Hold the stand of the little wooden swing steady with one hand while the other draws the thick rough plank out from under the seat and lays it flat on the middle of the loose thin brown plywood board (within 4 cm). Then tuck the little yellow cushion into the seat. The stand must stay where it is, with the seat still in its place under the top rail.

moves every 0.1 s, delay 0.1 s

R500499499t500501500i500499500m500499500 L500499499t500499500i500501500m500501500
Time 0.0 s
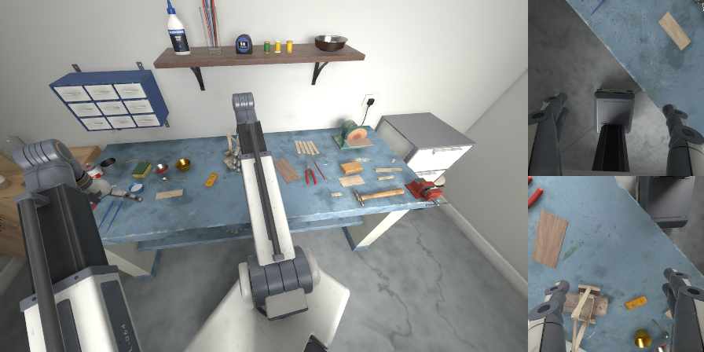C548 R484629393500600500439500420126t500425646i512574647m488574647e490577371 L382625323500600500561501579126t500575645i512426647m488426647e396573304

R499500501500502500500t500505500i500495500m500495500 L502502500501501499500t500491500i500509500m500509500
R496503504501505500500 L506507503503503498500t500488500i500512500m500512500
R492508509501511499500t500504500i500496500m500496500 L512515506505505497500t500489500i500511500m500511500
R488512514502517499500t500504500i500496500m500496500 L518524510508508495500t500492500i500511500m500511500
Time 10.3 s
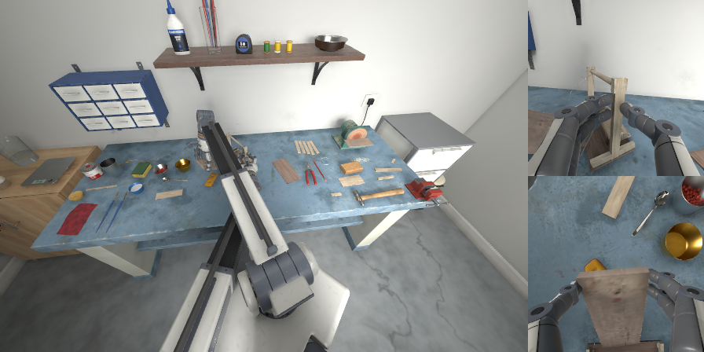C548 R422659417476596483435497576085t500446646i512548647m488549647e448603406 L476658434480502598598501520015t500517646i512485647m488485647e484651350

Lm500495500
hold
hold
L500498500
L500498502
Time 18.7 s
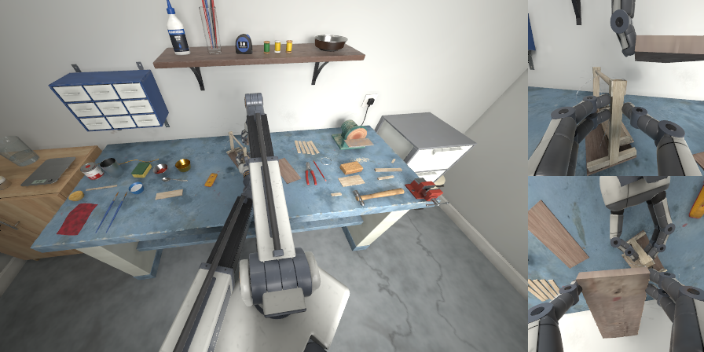C548 R498639435495596527400497493085t500446646i512548647m488549647e501586394 L475658435480502598598501520014t500516645i512485646m488486646e484651351

R553517486500486499500
R553519482500486499500
R551520480500486500500
R548523478500488500500
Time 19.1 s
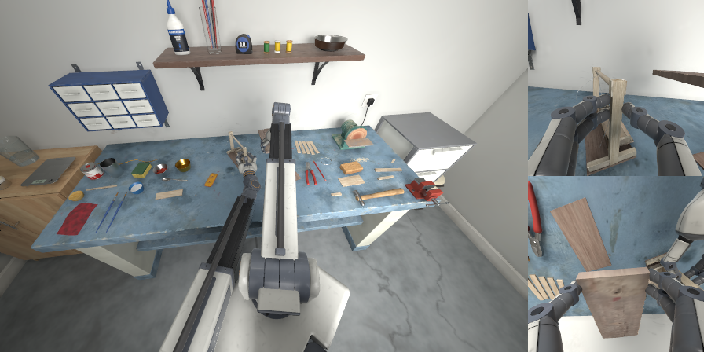C548 R518647428490596525403497475085t500446646i512548647m488549647e522593389 L475658435480502598598501520014t500516645i512485646m488486646e484651351

R544526477501490500500
R538529476502491500500
R532531475502493500500
R527532477502495500500
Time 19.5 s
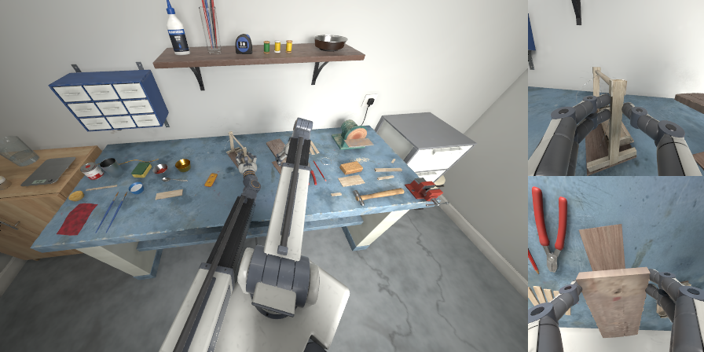C548 R534661419486596525408497462085t500446646i512548647m488549647e537605379 L475658435480502598598501520014t500516645i512485646m488486646e484651351

R522531480502496500500
R516527484
R510521489501499500500
R504513495
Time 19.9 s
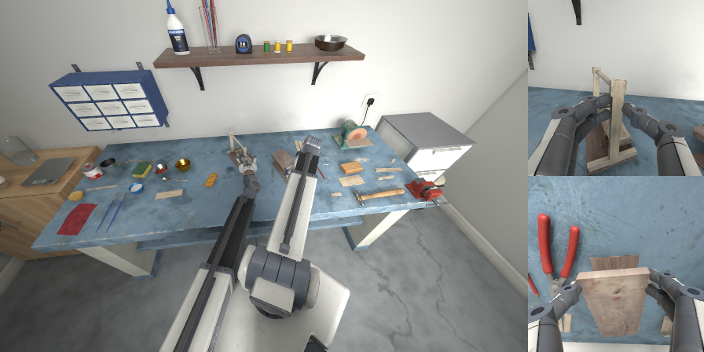C548 R542673413485595526409497458085t500446646i512548647m488549647e543615373 L475658435480502598598501520014t500516645i512485646m488486646e483651351

R501507498
hold
R500499499
hold
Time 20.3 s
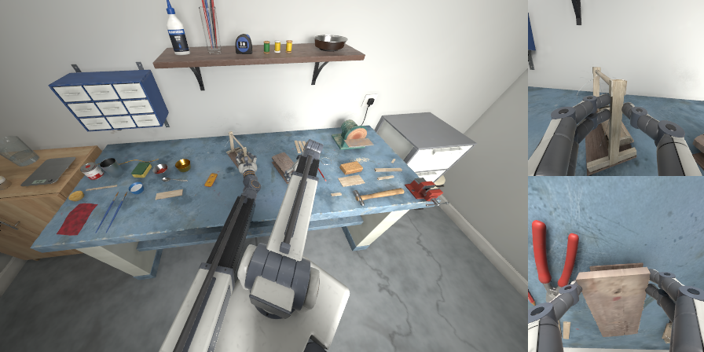C548 R542676412485595526409497458085t500446646i512548647m488549647e544617373 L475658435480502598598501520014t500516645i512485646m488486646e484651351

hold
R499502499500499501500
R499507499
R500511498
